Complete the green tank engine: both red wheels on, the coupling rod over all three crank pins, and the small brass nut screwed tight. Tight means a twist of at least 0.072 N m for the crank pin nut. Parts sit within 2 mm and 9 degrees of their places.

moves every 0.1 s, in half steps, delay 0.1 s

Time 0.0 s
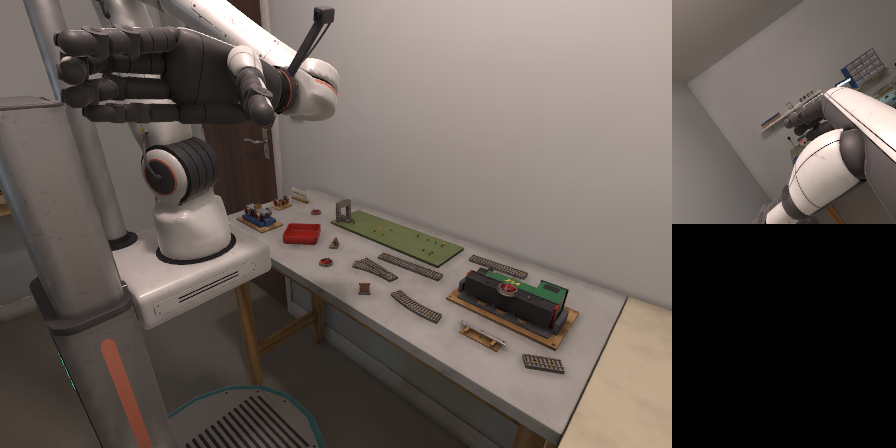C525 R465505339505515401406466490136t521485675i530648677m506649678r482650673l460647646e405462434

hold
Ri499500500m500498500
Ri497500500m500473498r500485502l500497502
Ri494500500m501437479r501441491l502469509
Ri493500499m502423446r502417458l509424494
Rm503446440r503431425l510415454
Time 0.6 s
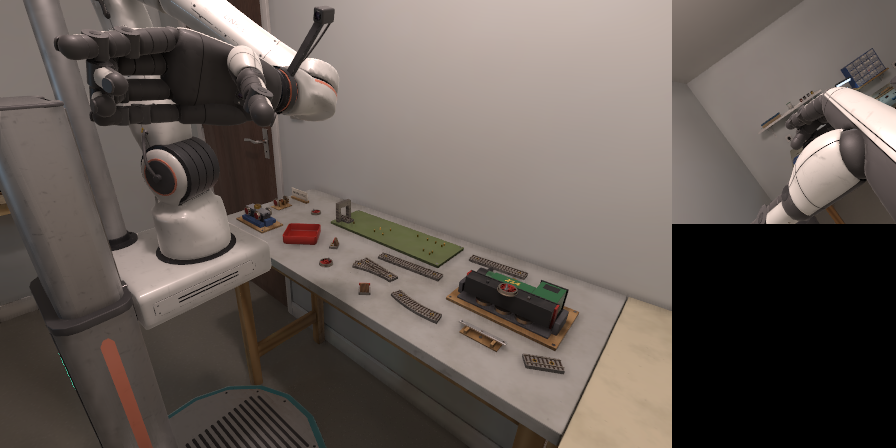C525 R465505339505515401406466490109t521484675i524647677m507583653r483587660l464607655e406462434

Rm502478458r502470435l506447436
Rm501496484r501495467l501487452
Rm500499491r501500492l500501479
Ri500501500m500500493r501500497l501501493
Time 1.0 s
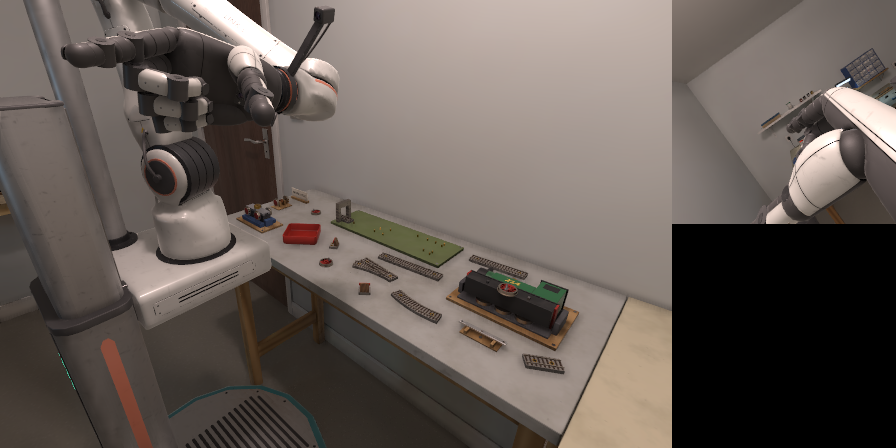C525 R465505339505515401406466490097t521484675i522643678m509562610r486557596l469555589e406462434

R515504506504496502500t500506501i500496500m500500495l501501496
R537508511507492504500t500511501i500490500r500500499
R562514519511488508500t500513501i500488500
R579522526517482511500t500513500i500489500
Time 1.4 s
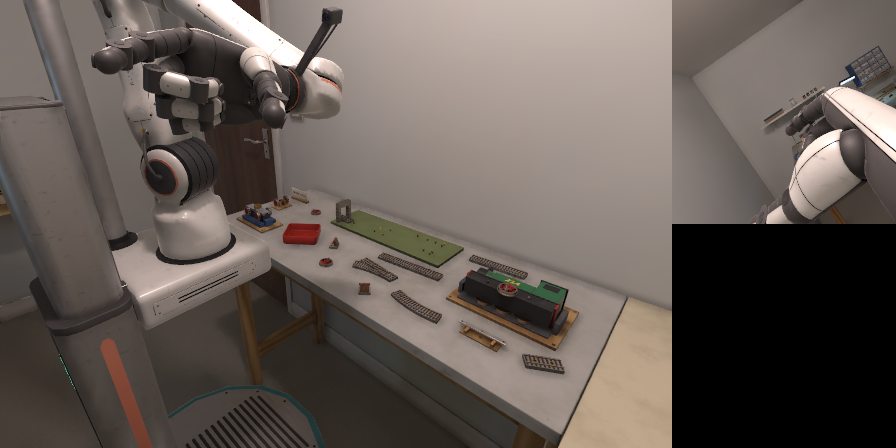C525 R476508342511521403409463482078t522497677i522631678m509562605r486557594l470556585e408462432

R588524535519478512500t500512500i500488500
R588526539518478514500t500512500i500488500
R587526546518476514500t500513500i500489500
R586526552518476514500t500512500i500488494
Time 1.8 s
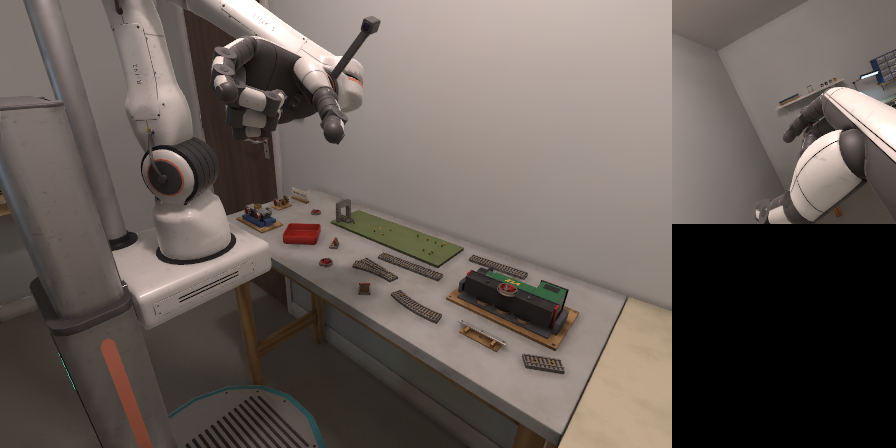C525 R493514350521534408416459465058t522511677i522618678m509562605r486557594l470556585e415461429

R579526555517476516500t500510499i499488488
R579528560517474516500t500509494i501488481
R577528565517474516500t500510486i502490485
R570528568515476515500t501508483i502497491
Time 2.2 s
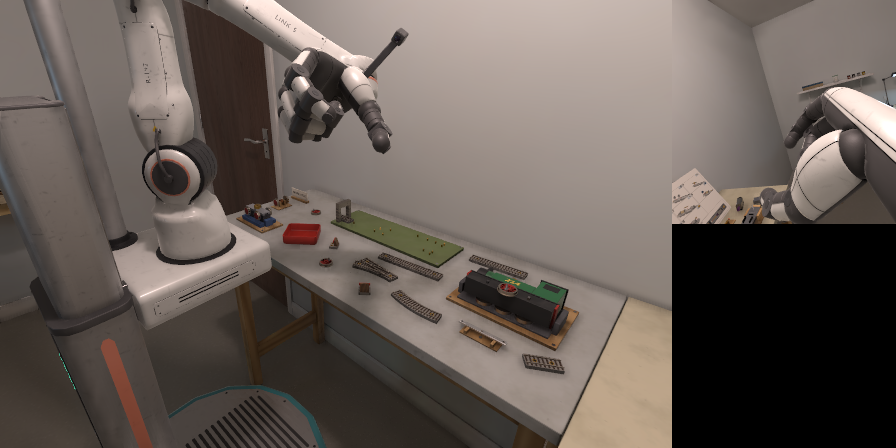C525 R513522365532548419430454445032t522527667i523600658m509562605r486557594l470556585e421461429

R567528571515476515500t500503491i501497497
R562530575515474515500t501505491
R557528577513474514500
R557528582512474515500
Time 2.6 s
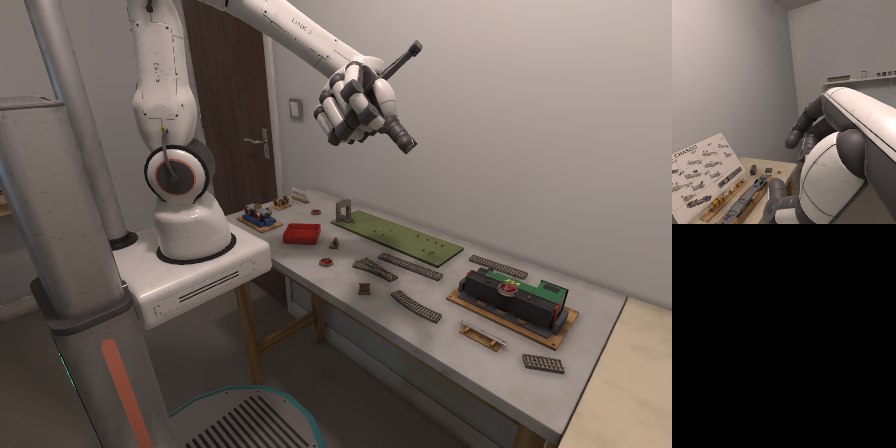C525 R525528380538558428444453432026t523532656i524598656m509562605r486557594l470556585e427461430

R551530583512476515500t501503499
R548530586512474515500t500499502
R543530590512474515500t500505499i500495499m500500498r500500498l501500498
R538528592512474515500t500501499i500499500m501500500r499500500l500500499
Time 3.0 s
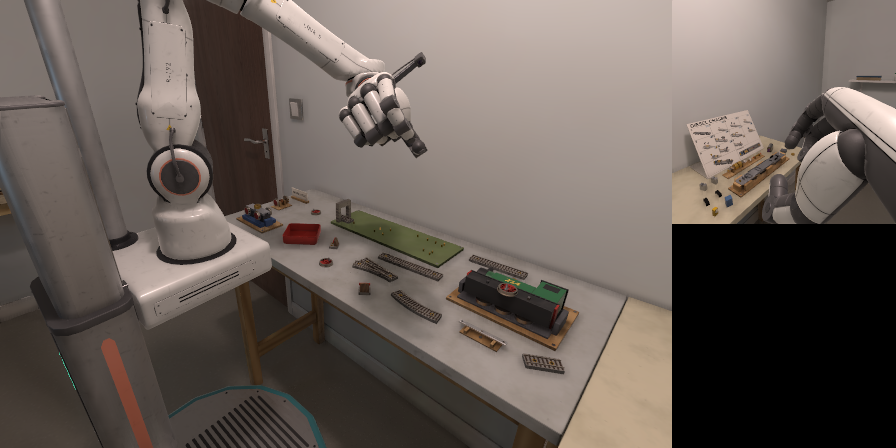C525 R536535400542568440462453420024t523534656i524597656m509562605r486557594l470556585e432461433

R533530592510476515500m500500501r500500501
R528530594510476515500t500499500i500502501r500500501
R525530594510474516500
R520528596510474515500
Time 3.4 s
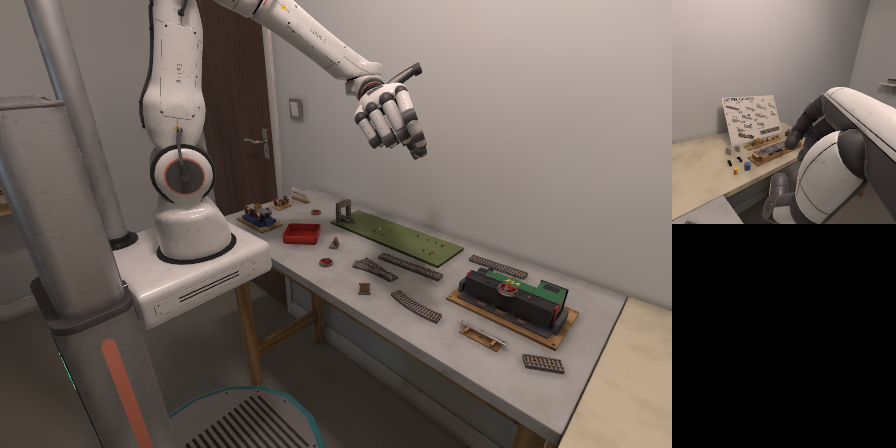C525 R543543421543576452482455413023t524535654i524597657m509562606r486557594l469556584e437462437

R514530598510474515500
R511530596509476514500
R507532599508476515500
R504530599508474515500
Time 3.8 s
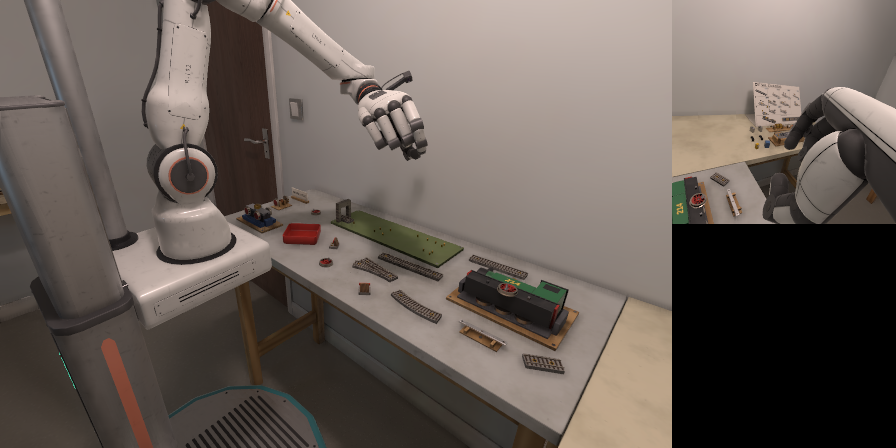C525 R545551446541584464504459409023t524535654i524597657m509562606r486557594l469556584e440464442

R496530597508474515500
R494530598508476515500
R489530598506476514500
R485530598507474513500
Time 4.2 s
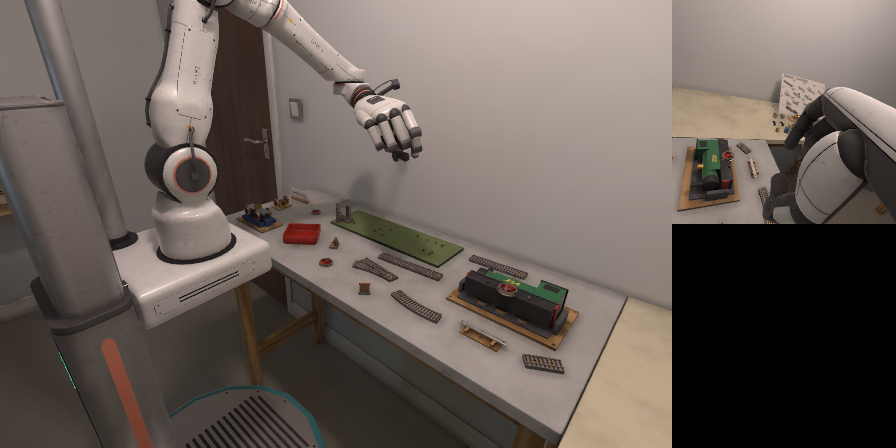C525 R544558468537589474525463410023t524535654i524597657m509562606r486557594l469556584e442465448

R479532595507476513500
R478530594506476514500
R473532594506476514500
R469530594507476513500
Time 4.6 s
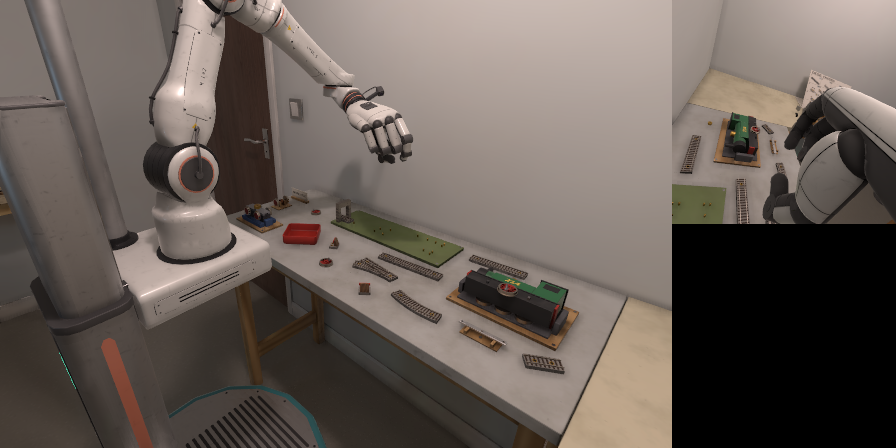C525 R539565487533593481540468414023t524535654i524597657m509562606r486557594l469556584e443467455

R463532591504476514500
R462530590504476514500
R459532587506476514500
R454532587506476514500
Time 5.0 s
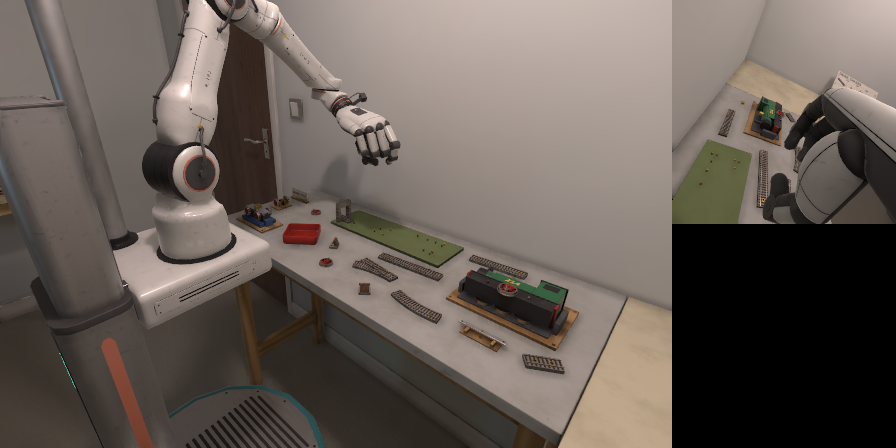C525 R529573510525596489559475423023t524535654i524597657m509562606r486557594l469556584e443469461

R452532583505476512500
R448532581503476511500
R446532578504478514500
R442534576504478514500
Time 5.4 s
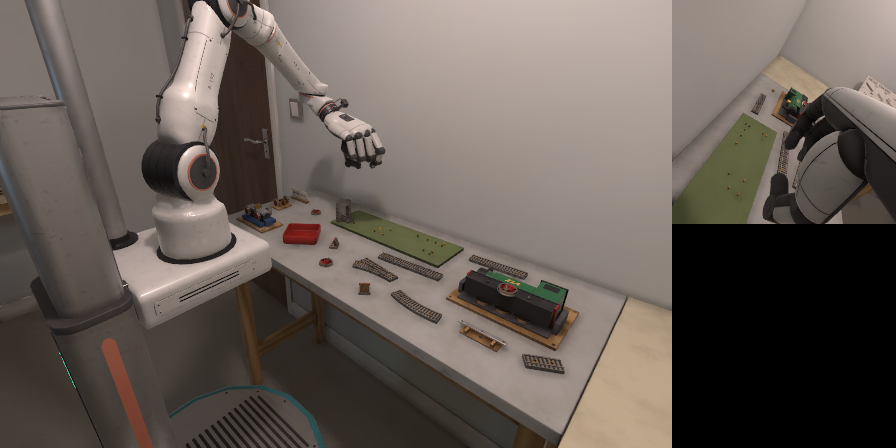C525 R517581528518598493573482434023t524535654i524597657m509562606r486557594l469556584e441472468

R439536574505478512500
R435536572503478511500
R434538569502478513500
R432540566502478513500
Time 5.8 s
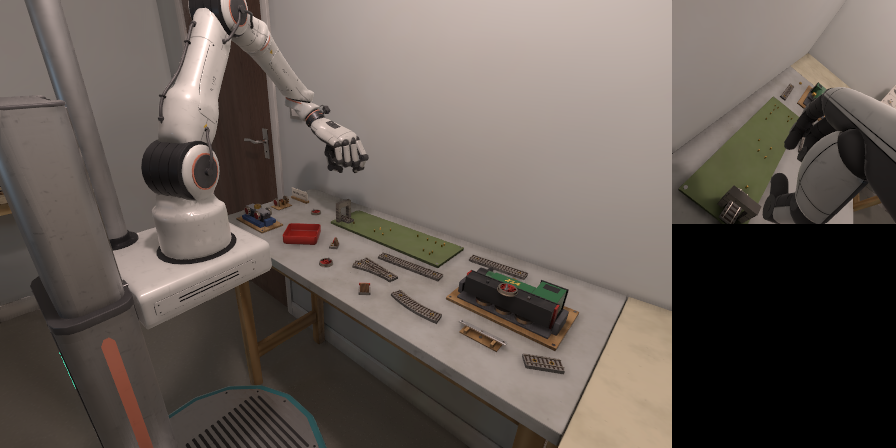C525 R503590544511599496584489447023t524535654i524597657m509562606r486557594l469556584e438476475

R432542561503478511500
R429546558505478512500
R433550551503482511500
R444550538503486508500
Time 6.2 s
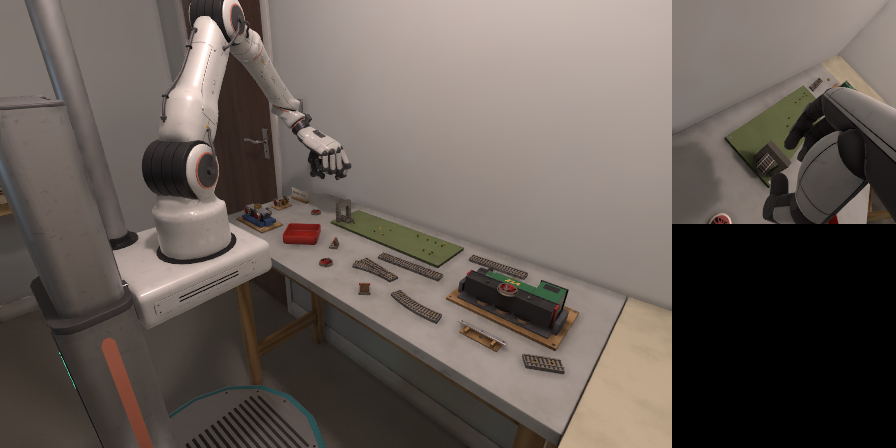C525 R488601557504600498591495459023t524535654i524597657m509562606r486557594l469556584e435480482

R459546526503488508500
R476536512
R490522502503498504500
R496508498
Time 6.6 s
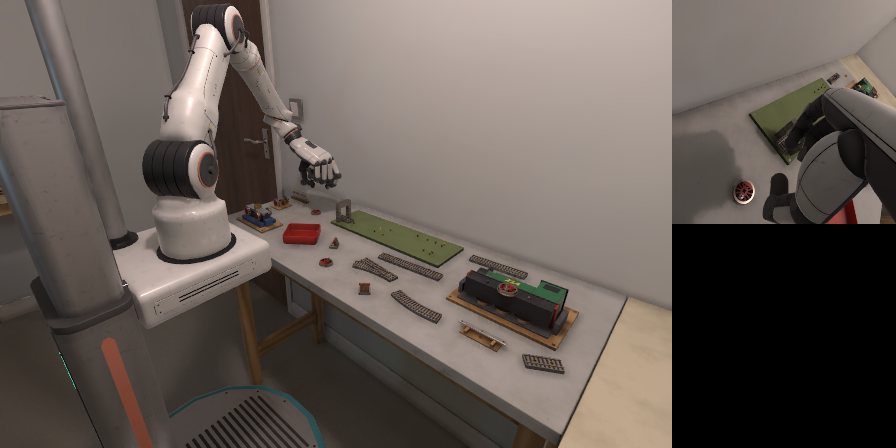C525 R483608560502600499593498463023t524535654i524597657m509562606r486557594l469556584e433483486

hold
hold
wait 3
R500496496
hold
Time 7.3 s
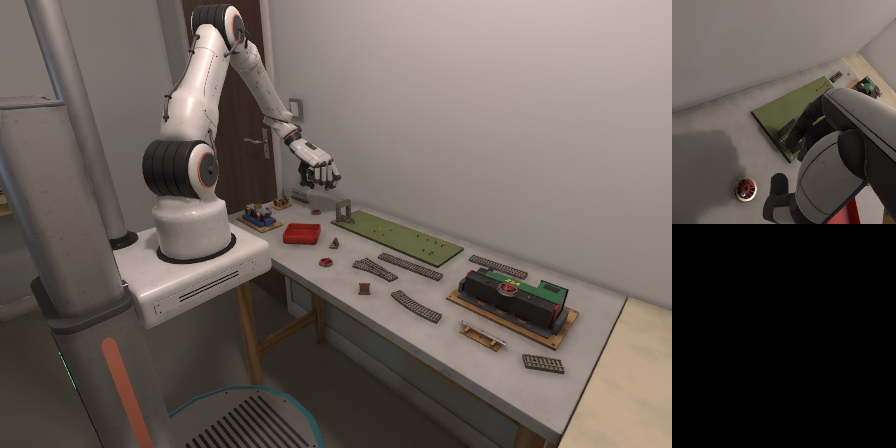C525 R483608560501600499593498463023t524535654i524597657m509562606r486557594l469556584e433482486

hold
R499502497
R493516501
R486536504
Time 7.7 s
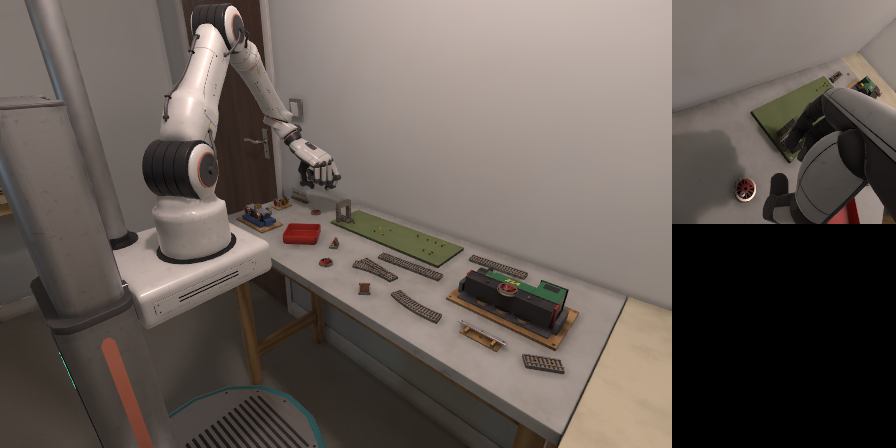C525 R483609560501600499593498463023t524535654i524597657m509562606r486557594l469556584e433483487

R483558507
R485570508
R489572503
R494562499
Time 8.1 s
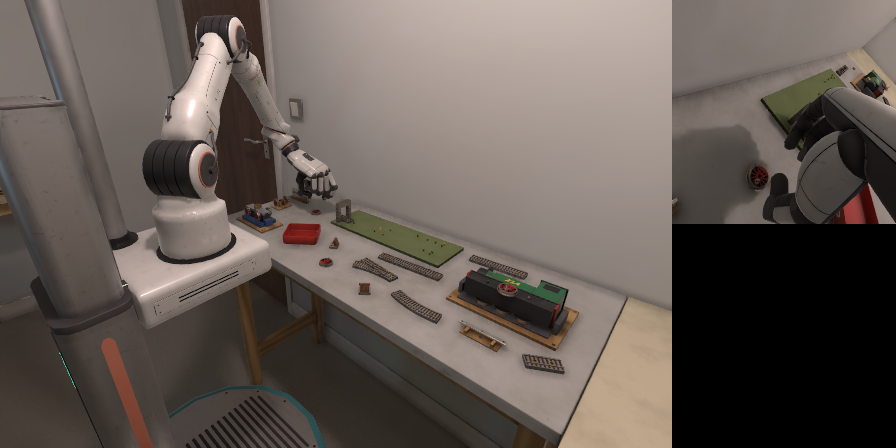C525 R479624562501600498593498463023t524535654i524597657m509562606r486557594l469556584e433491495

R496546498
R498532499
R501516498
hold
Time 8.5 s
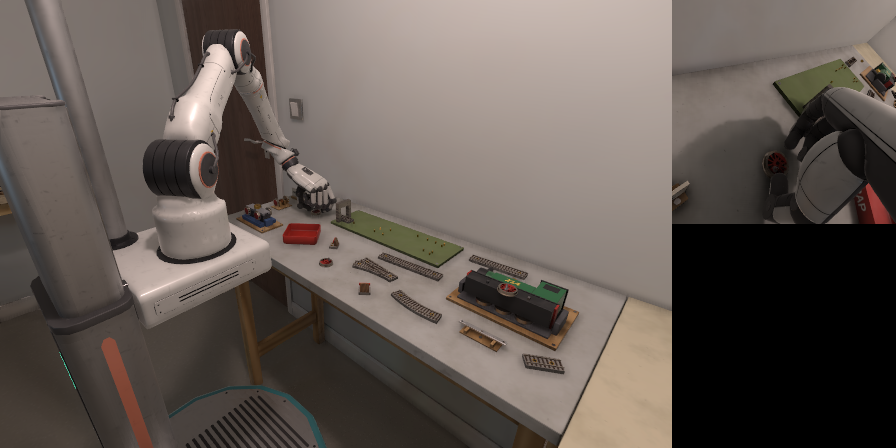C525 R479633562501600499593498463023t524535654i524597657m509562606r486557594l469556584e434495498

hold
hold
R498496499t501504500i500497500
Rt501506500i500495500
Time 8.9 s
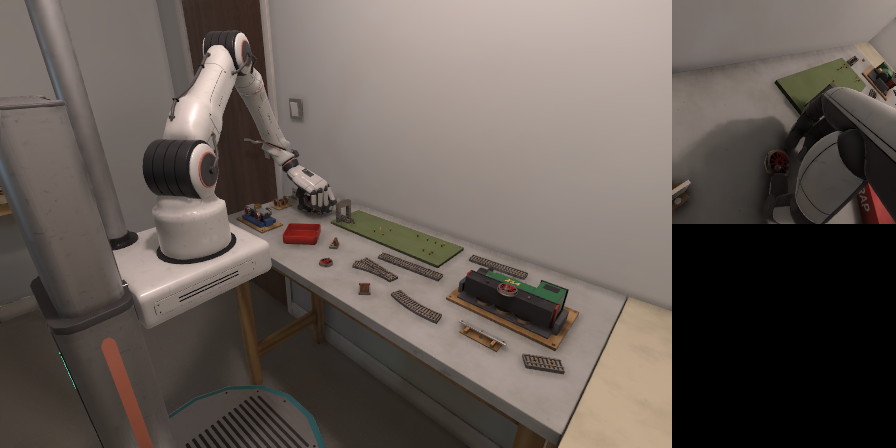C525 R479632562501600499593498463020t524537654i524596657m509562606r486557594l469556584e434495498

R500496500i500495500
Ri500495500
Ri501495500
Rt499497500i500499499
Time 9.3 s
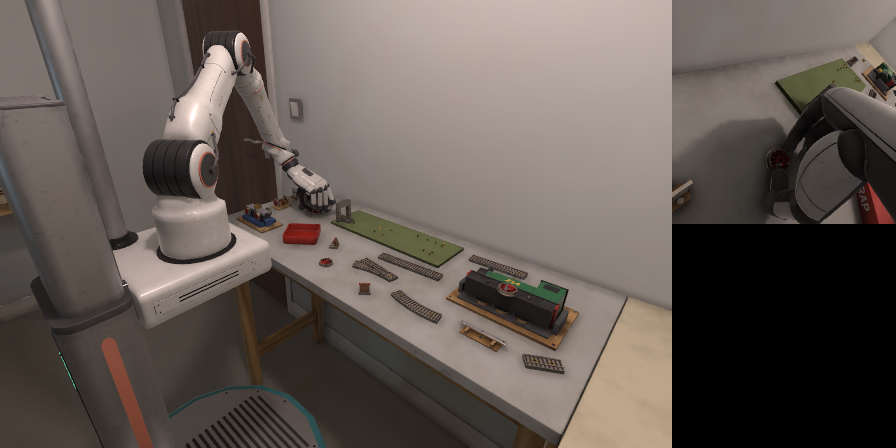C525 R479632562501600499593498463015t524541655i524592657m509562606r486557594l469556584e434495498

Rt500501499i501496498m500500498r500500498l501500499
Rm500500496r500501496l501500497
Rt501504499i501495499m500500495r500500496l501500496
Rt500505499m500500495r500500496
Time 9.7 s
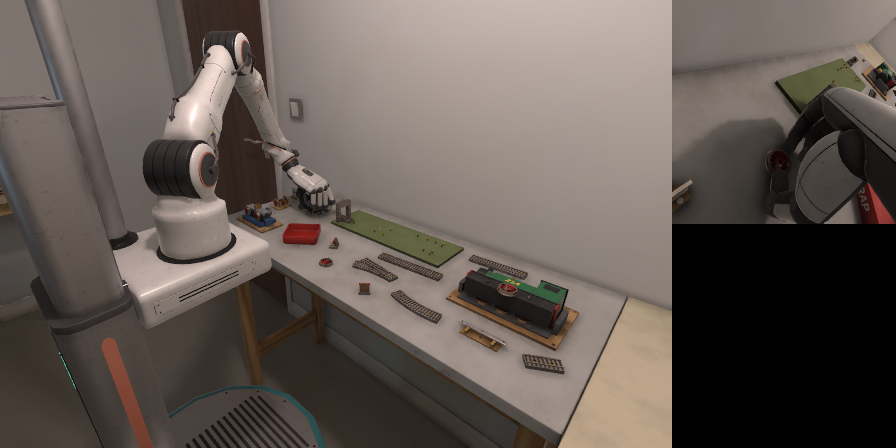C525 R479632562501600499593498463015t524539654i525590656m509562601r486557590l470556581e434495498

Rt500506498i500494498m500500496r500501496l500501497
Rt501507498i501493498m500500496l500501497
Rt501508497i501492497m500501497r500501497l500501497
R499498497m500501497r499501497
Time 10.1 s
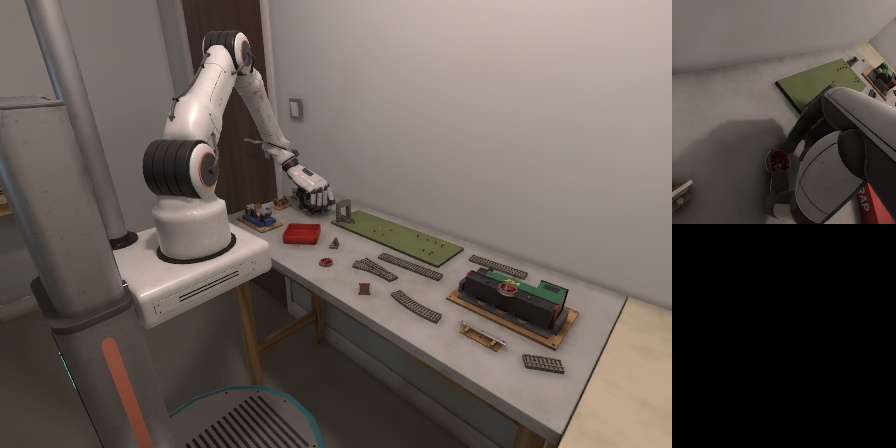C525 R479632562501600499593498463015t524539655i525590657m509562596r486558586l469557578e434495498

hold
R499496497t501510497i502491496m500500497r500501497l500501498
R499494497
R501494498t501511496i502489495m500500497r500502498l501501498
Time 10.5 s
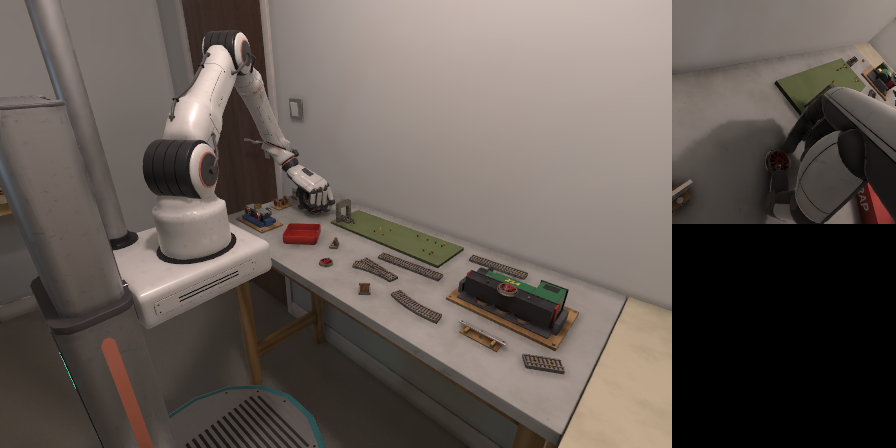C525 R479632562501600499593498463016t524540655i525590657m509563593r486559583l469558575e433495498

R501494498
R501490498t501512496i502488495m500501498r499501498l500501498
R500484496
R504472493503500499500m500501498r500501498
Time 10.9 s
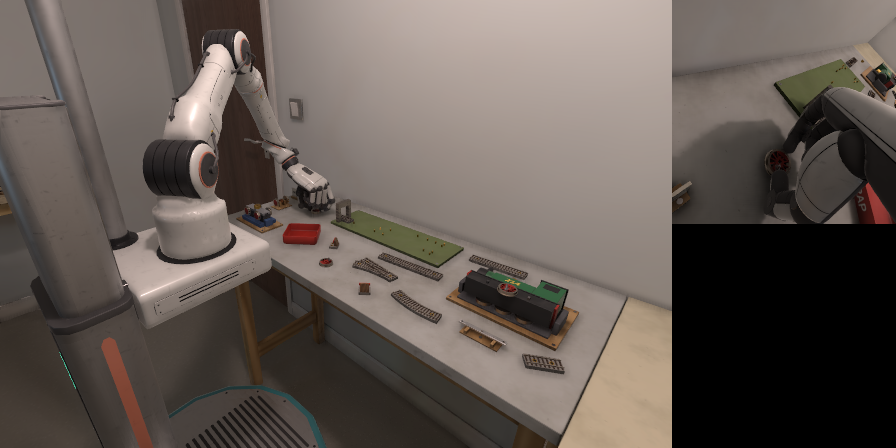C525 R479630562501600499593498463016t524540655i525590657m509564591r485560581l469559573e433494497

R508456489505502498500
R519434472506504501500
R529418457505506503500
R541420443501504507500
